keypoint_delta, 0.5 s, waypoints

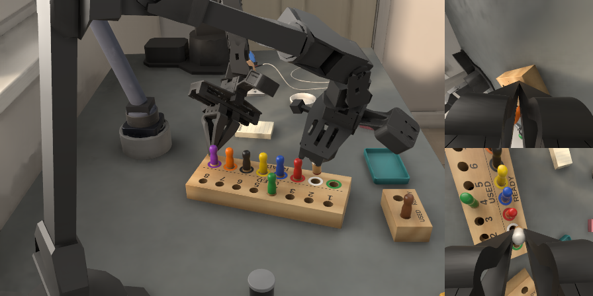R 132 410 624, -6 92 38, 50 -30 81, 13. L -39 452 722, -27 65 -71, 70 64 32, 0. Camera 494, -3 53 85, 100 5 0

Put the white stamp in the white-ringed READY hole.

R498507497505496509495502492 L500500500500500500500500500
